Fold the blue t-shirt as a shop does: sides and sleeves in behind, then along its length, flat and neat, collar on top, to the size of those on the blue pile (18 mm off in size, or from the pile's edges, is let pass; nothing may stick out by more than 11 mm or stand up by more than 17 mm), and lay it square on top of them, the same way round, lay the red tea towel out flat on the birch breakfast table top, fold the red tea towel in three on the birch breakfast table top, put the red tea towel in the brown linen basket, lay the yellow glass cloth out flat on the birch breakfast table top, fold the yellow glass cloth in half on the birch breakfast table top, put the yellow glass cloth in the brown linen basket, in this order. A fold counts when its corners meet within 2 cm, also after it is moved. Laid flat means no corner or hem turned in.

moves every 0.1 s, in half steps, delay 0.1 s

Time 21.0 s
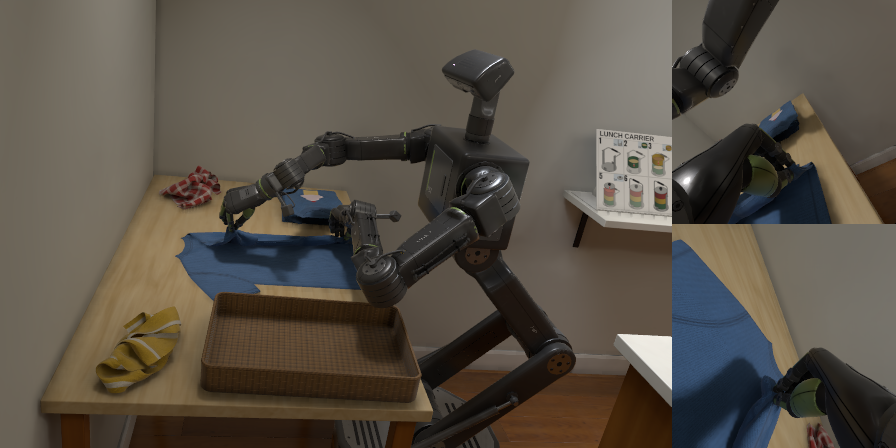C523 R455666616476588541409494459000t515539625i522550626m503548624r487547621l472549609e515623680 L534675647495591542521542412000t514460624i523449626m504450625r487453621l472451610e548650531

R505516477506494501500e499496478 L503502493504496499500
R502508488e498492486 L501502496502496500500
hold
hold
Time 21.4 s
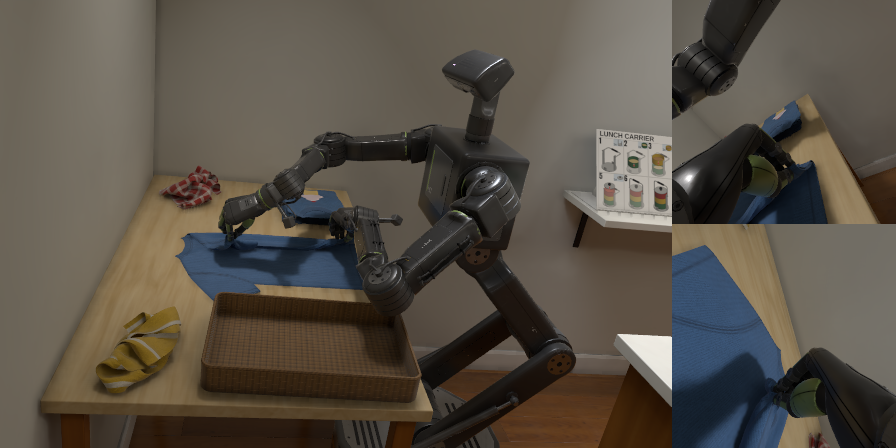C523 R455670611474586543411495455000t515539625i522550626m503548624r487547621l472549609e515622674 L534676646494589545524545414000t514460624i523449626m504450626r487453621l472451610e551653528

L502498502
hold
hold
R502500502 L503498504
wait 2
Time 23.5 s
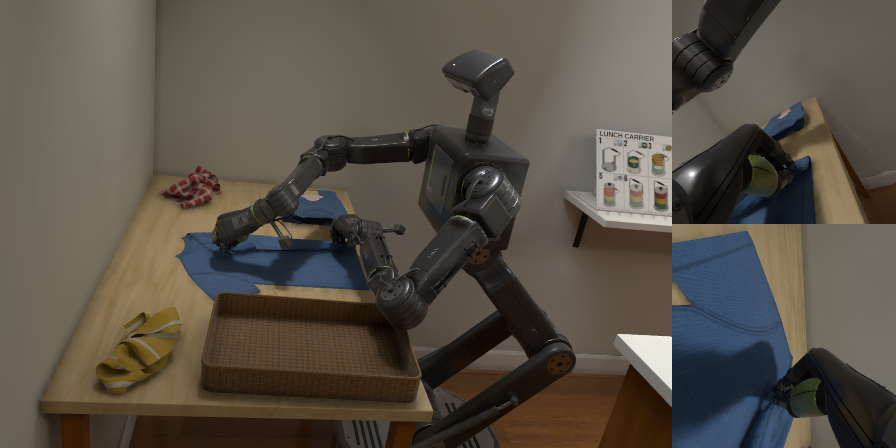C523 R453677607472578556415507448000t515539625i522550626m503548625r487547621l472549609e515620662 L535678643494585552530551420000t514460624i523449626m504450626r487453621l472451610e559658525

hold
hold
hold
hold
hold
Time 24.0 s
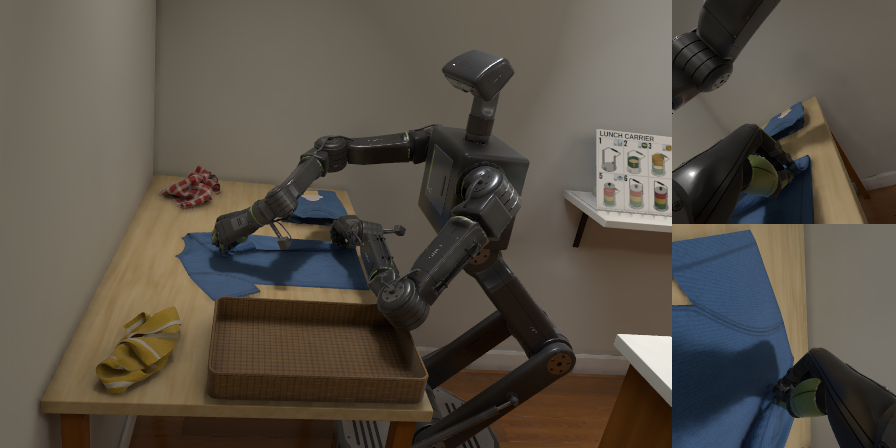C523 R452678607472577557415508448000t515539625i522550626m503548625r487547621l472549609e515621661 L535679643493585552531552420000t514460624i523449626m504450626r487453621l472451610e560659524

hold
Rt504531485i497483492m502495497r500502501l500502500 Lt505474488i496516493m501507496r500498501l500499500
R502498500t502514494i499497498m501505500r500508501l499508501 Lt503490495i498503498m501497499r500492501l498492501
Rt500493499i499512500m501512501r499521502l500518501 Lt501508500i498487501m500487500r499479502l499483500
Rt500485500i500516500m500515501r500516500 Lt500515501i496483500m500481501r500484500l500481500
Rt501482500i498517499m501514500r501509499l500513499 Lt501518502i497482499m500484500r501491499
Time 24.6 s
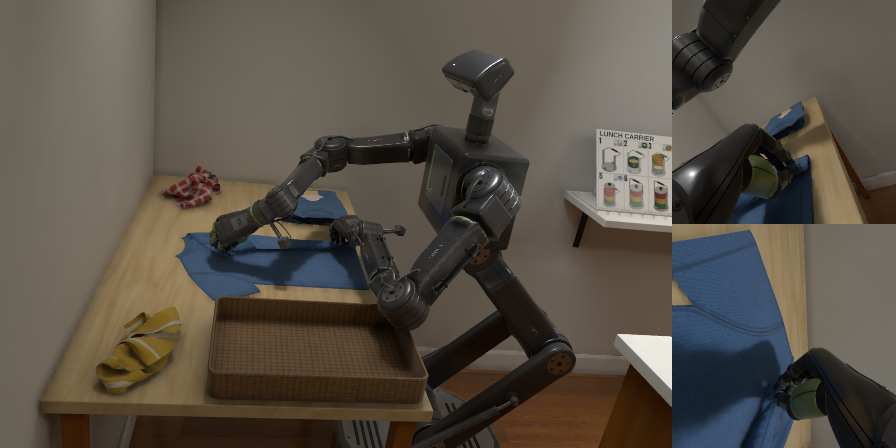C523 R452678607472577557415508448002t515539624i522556626m504556625r487560623l471561610e515621661 L535679643493585552531552420003t515461623i523444626m504442625r487440623l471440610e560659524

Rt500488500i499511499m500511500r501506499l501506499 Lt500511501i498490499m500492500r501494499l501493499
Rt500496500i499503500m500505500l501504499 Lt500504500i499497499m500499499
Li500501500
Ll500499500
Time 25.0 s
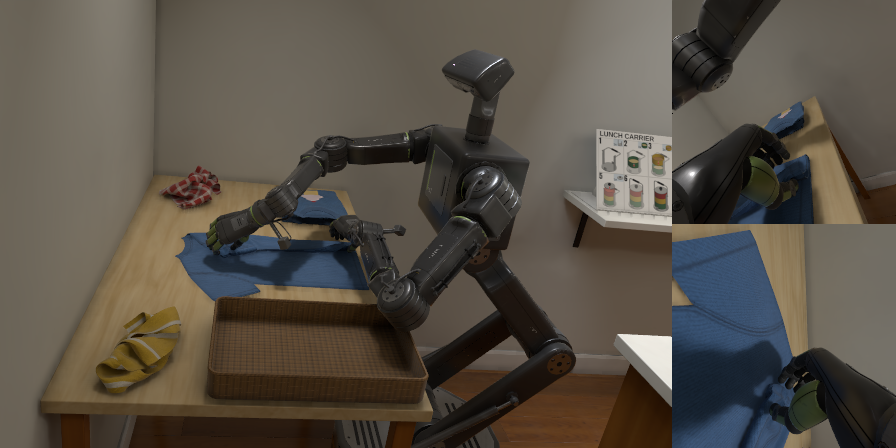C523 R452678607472577557415508448030t515525624i521569625m504569625r488569622l473570609e515621661 L535679643493585552531552420030t515475624i521431625m504431625r488432622l472430609e560659524

hold
R502496500 L502498498
R502496498 L501496496
R503494493 L503496492
R503494490 L506496485
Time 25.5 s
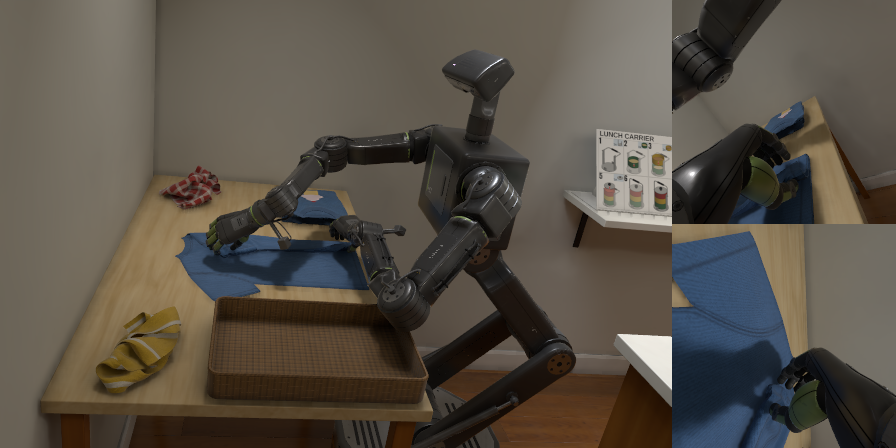C523 R453678606472577557415508448029t515525625i521568626m504569625r488569622l473571609e515621661 L535679642493585552531552420029t515475624i521432625m504431625r488431622l472429609e560659524

R504492485 L507494477
R505488481 L508494473
R505482477498500500500 L508490469498500500500
R504476475494502499500 L509482466494500499500
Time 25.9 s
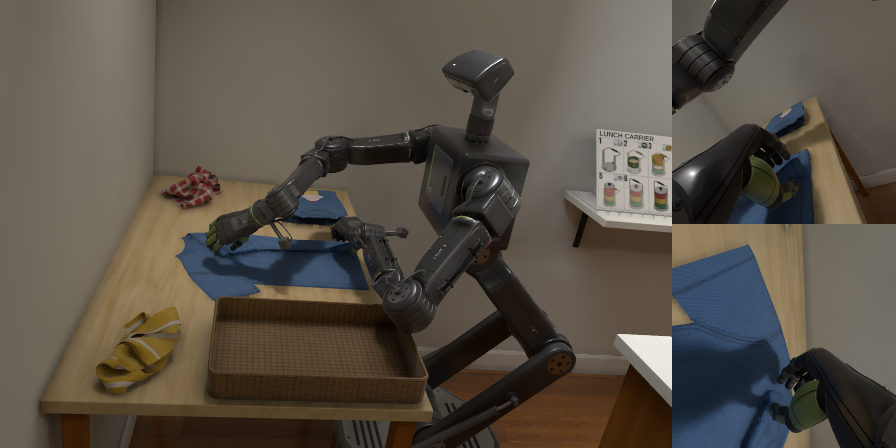C523 R453676603472577557415508448029t515525625i521568626m504569625r488569622l473571609e515620658 L537678637493585552531552420029t515475624i521432625m504431625r488431622l472429609e562656519

R504466473487502496500 L509470462490500497500
R504456471483504492500 L508458458486500498500
R504450471478504491500 L506448459482500499500e477436469
R504450471474504490500 L506442461477502497500e468428476
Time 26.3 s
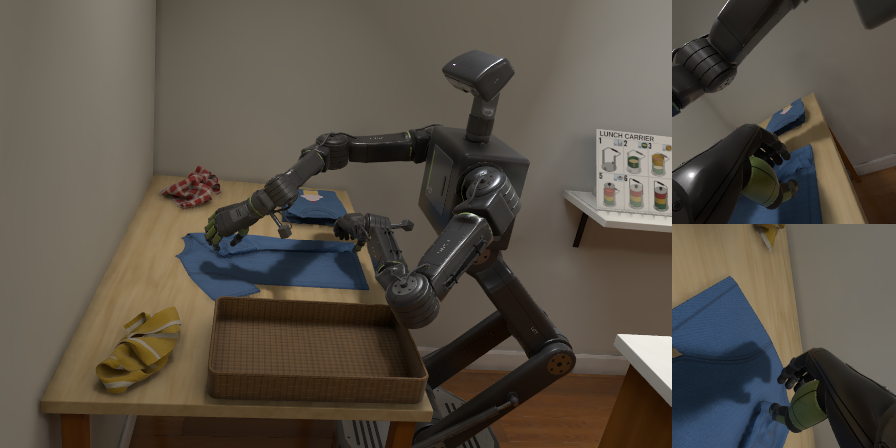C523 R454669596477584549414506449029t515525625i521568626m504569625r488569622l473571609e516617655 L538671628494589545531545416029t515475624i521432625m504431625r488431622l472429609e562649512

R502452475474504490500 L507444465477502495500e469434484
R501456478476504491500 L506452475479500497500e471444496
R502468486483502492500 L504468485486500498500
L503484495492500499500
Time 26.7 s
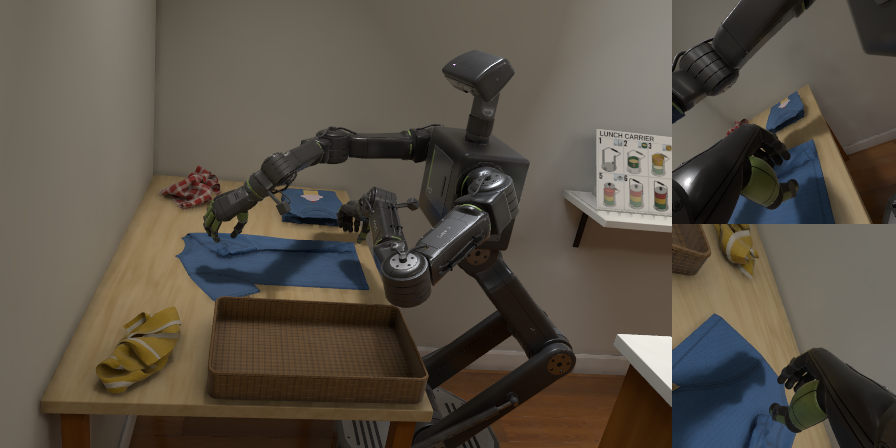C523 R454660590484593534413503451029t515525625i521568626m504569625r488569622l473571609e515613655 L539661620496595531532530410029t515475624i521432625m504431625r488431622l472429609e556635509

R502496502 L502496500
L500498502500500500500
hold
hold
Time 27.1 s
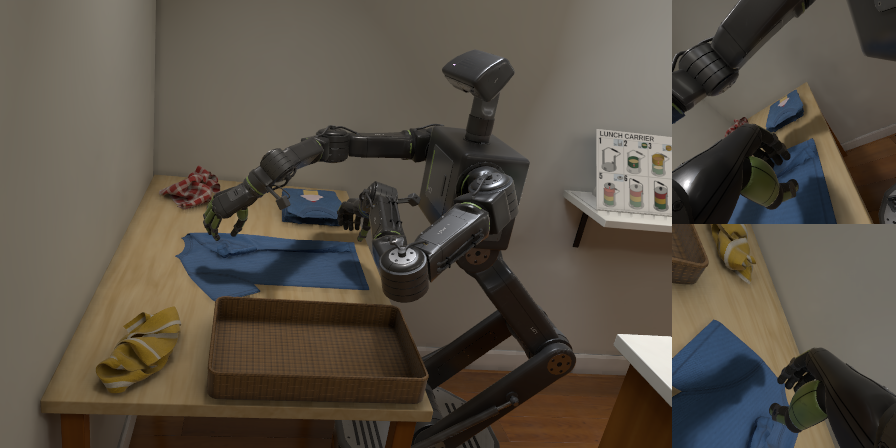C523 R454659589485593533413504450029t515525625i521568626m504569625r488569622l473571609e515613656 L539660619497596529532528410029t515475624i521432625m504431625r488431622l472429609e554633509

hold
hold
L501500504
hold
R501498504
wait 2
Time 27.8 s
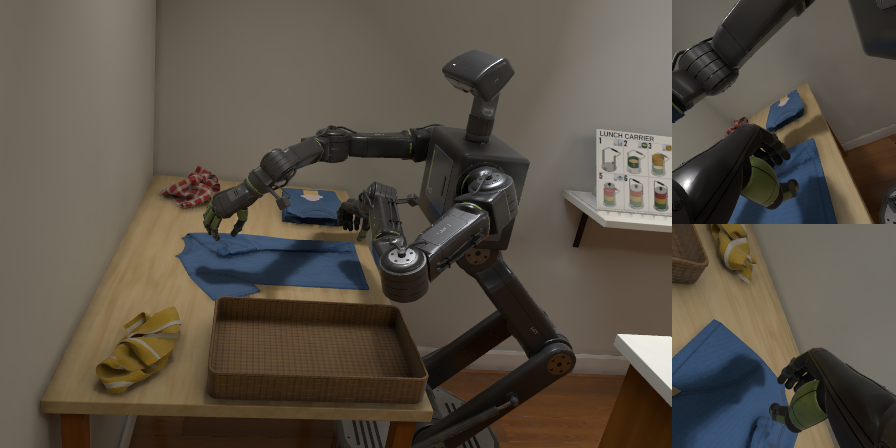C523 R454659589485593533413504450029t515525625i521568626m504569625r488569622l473571609e515613656 L539660620497596529532529410029t515475624i521432625m504431625r488431622l472429609e554633509

R503500518498500500500t500496500i500505500m500505500r500504500l500505500
R501502534t500491500i500509500m500509500r500509500l500509500
R498508555495500497500
R499514565493500495500l500505500
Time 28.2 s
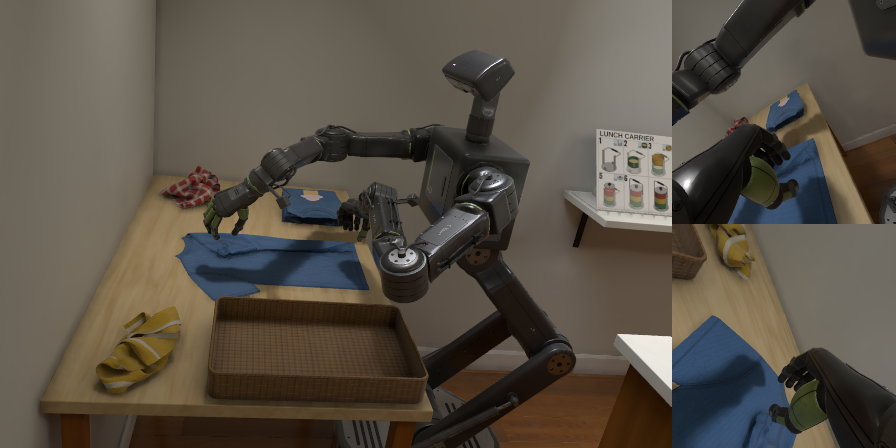C523 R454659593485593532413503450036t515522625i521572626m504573625r488573622l473575609e514613660 L539660620497596529532529410029t515475624i521432625m504431625r488431622l472429609e554633509

R500520569493500495500
R502524566493500493500
R501528564493500493500
R501530564493500493500e506526558
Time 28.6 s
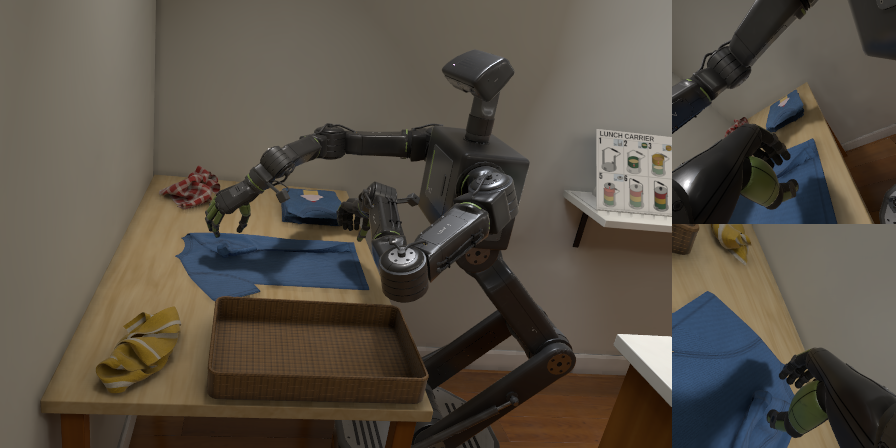C523 R454664606489595528413504450046t515516625i521577626m504577625r488578622l473580609e514616675 L539660620497596529532529410029t515475624i521432625m504431625r488431622l472429609e554633509

R503532562493500491500
R503534558492500489500
R504538544495500491500
R505540523497500494500
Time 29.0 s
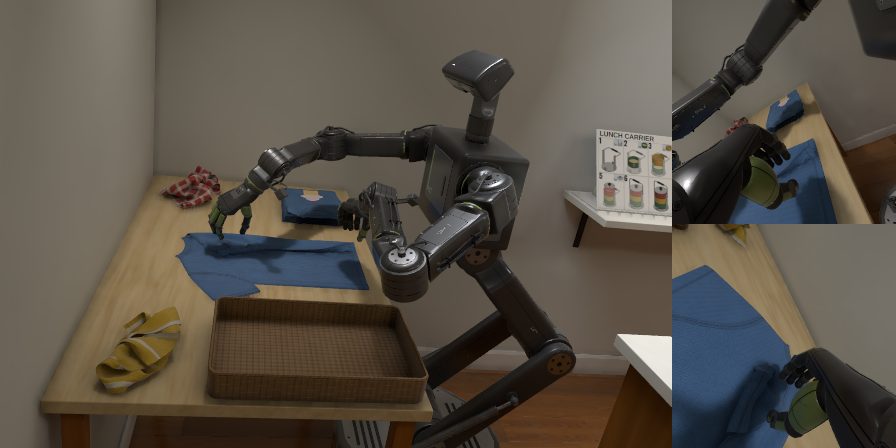C523 R454671619495597522414507450046t515516625i521577626m504577625r488578622l473580609e516621688 L539660620497596529532529410029t515475624i521432625m504431625r488431622l472429609e554633509

R505534507
R504524499
R505512493
R506504489
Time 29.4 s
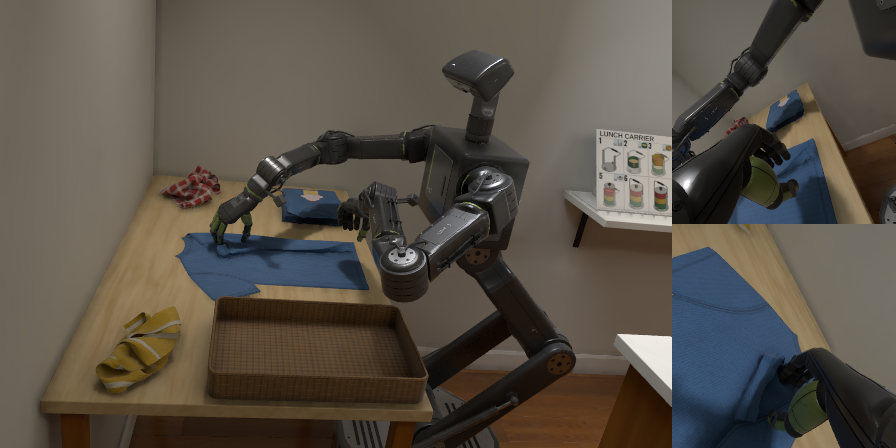C523 R455678622498598521414509450046t515516625i521577626m504577625r488578622l473580609e517624690 L539660620497596529532529410029t515475624i521432625m504431625r488431622l472429609e554633509

R508500485
R511498478
R512498474
R512498472
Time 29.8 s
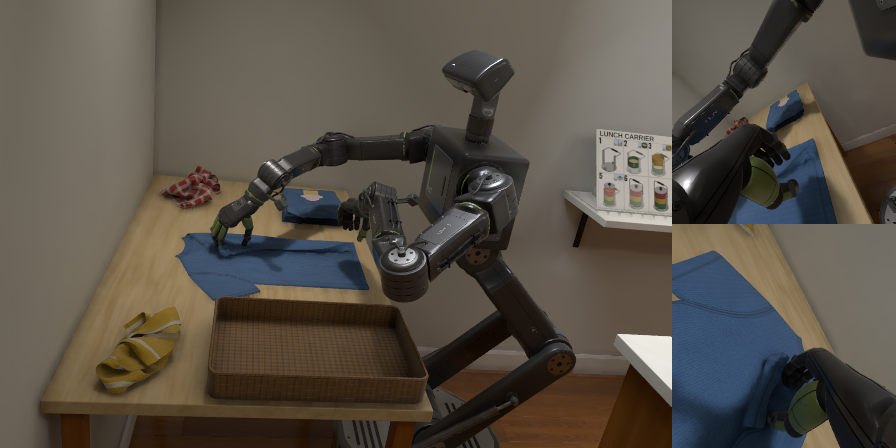C523 R456680619498598521414509450046t515516625i521577626m504577625r488578622l473580609e517625688 L539660620497596529532528410029t515475624i521432625m504431625r488431622l472429609e554633509

R512498472
R512496472498500500500
R512496470
R512498472
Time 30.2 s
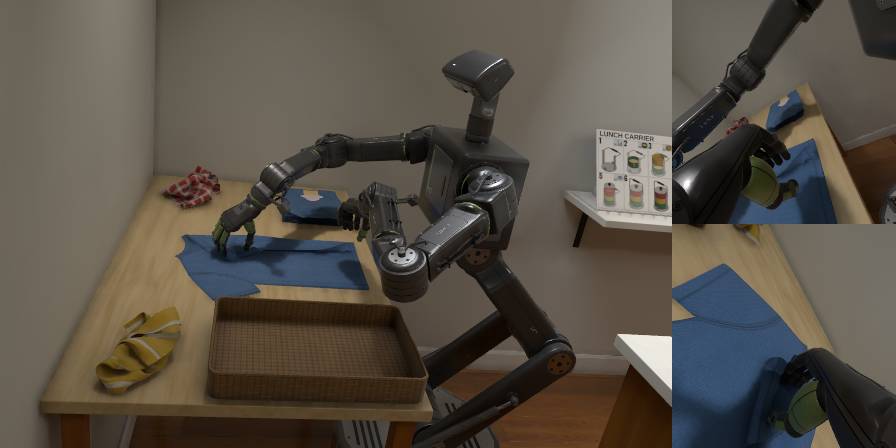C523 R459680612498598521414508450046t515516625i521577626m504577625r488578622l473580609e516625683 L539660620497596529532529410029t515475624i521432625m504431625r488431622l472429609e554633509

R512498474
R511496478
R509488480
R507478481
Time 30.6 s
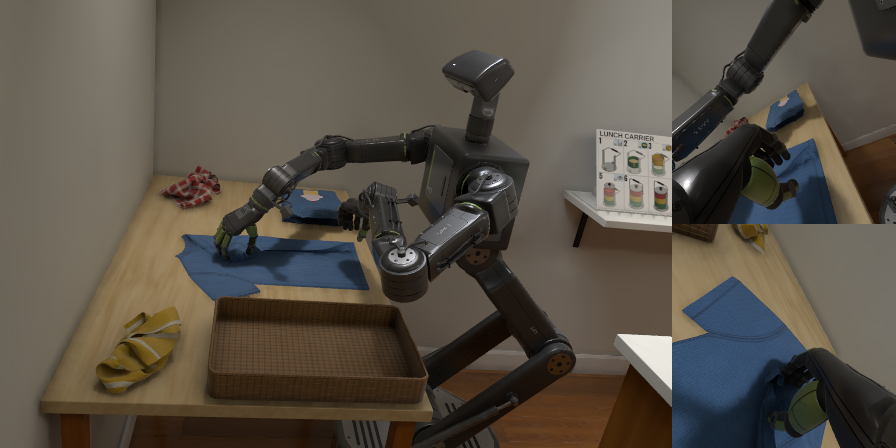C523 R461680607497598520414508450046t515516625i521577626m504577625r488578622l473580609e516625679 L539660620497596529532529410029t515475624i521432625m504431625r488431622l472429609e554633509

R503462477
R502450471
R496442460
R488438449
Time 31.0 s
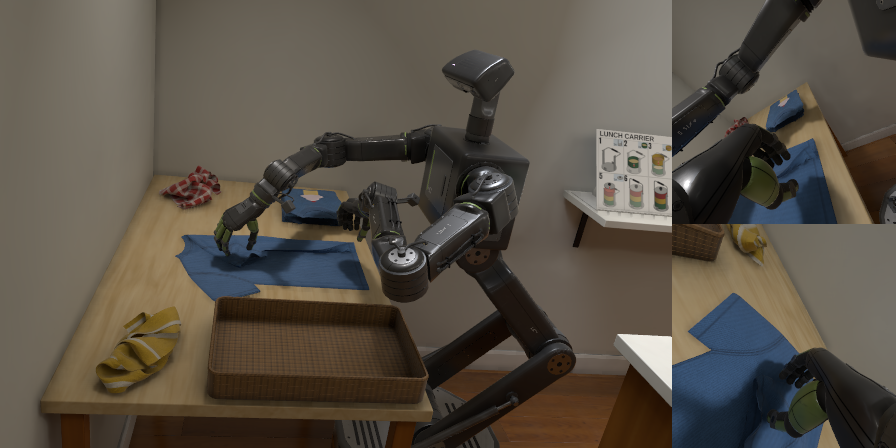C523 R461673601497598520414508450046t515516625i521577626m504577625r488578622l473580609e515622675 L539660620497596529532529410029t515475624i521432625m504431625r488431622l472429609e554633509

R489444451
R494458462
R497478480
R499492496
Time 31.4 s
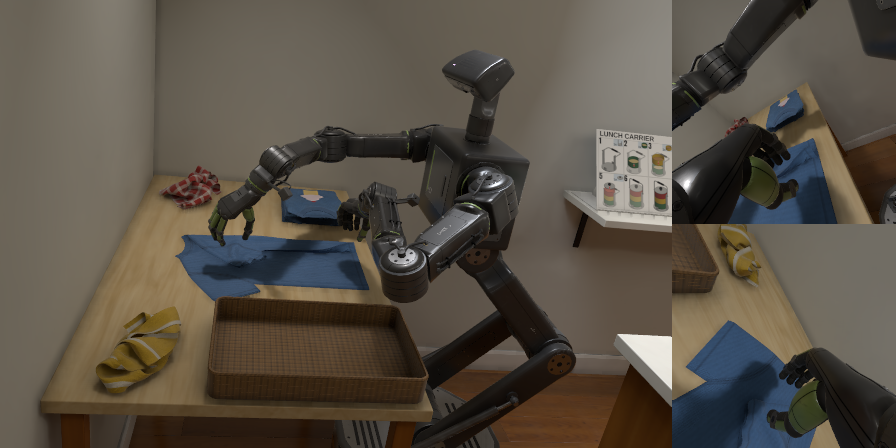C523 R459663592498598520414508450046t515516625i521577626m504577625r488578622l473580609e514615664 L539660620497596529532529410029t515475624i521432625m504431625r488431622l472429609e554633509

hold
hold
R496498517498504500500
R491500532498508500500e499512520
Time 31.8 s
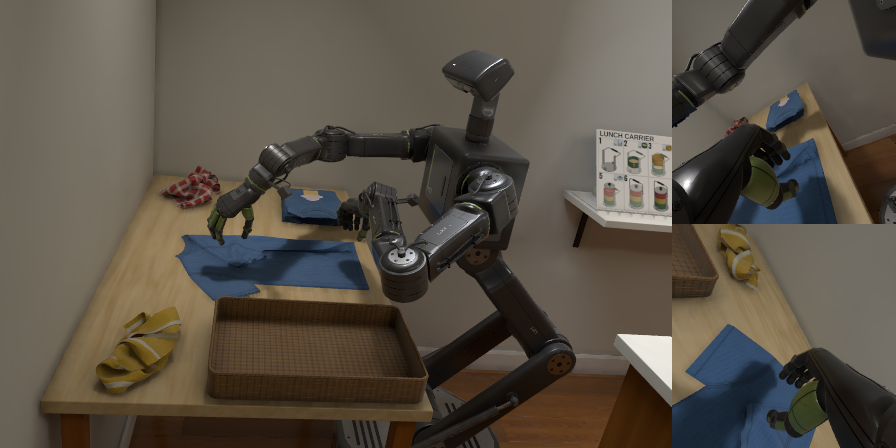C523 R459661591497598520414508450046t515516625i521577626m504577625r488578622l473580609e514615663 L539660620497596529532529410029t515475624i521432625m504431625r488431622l472429609e554633509

R481504549496510503500
R478510560494512503500
R475516564492516501500
R477520562492516501500
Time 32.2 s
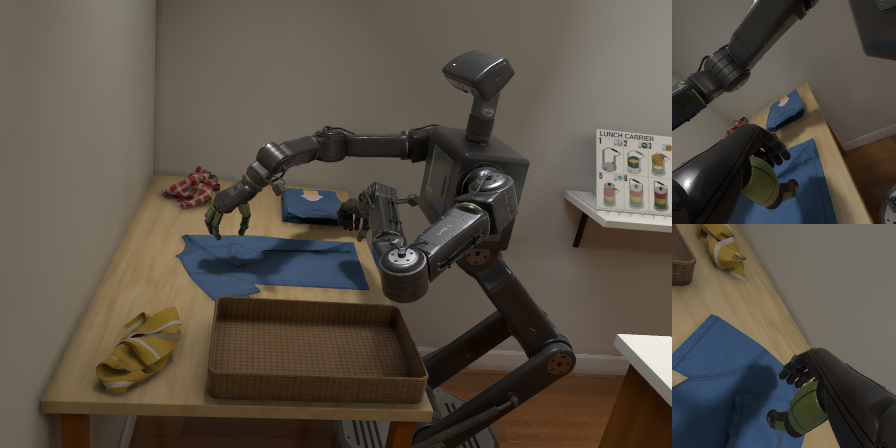C523 R456662598497598518411506455046t515516625i521577626m504577625r488578622l473580609e514617671 L539660620497596529532529410029t515475624i521432625m504431625r488431622l472429609e554633509

R476522560490514501500
R476528560490514501500
R478530558490516501500
R480534554490516499500
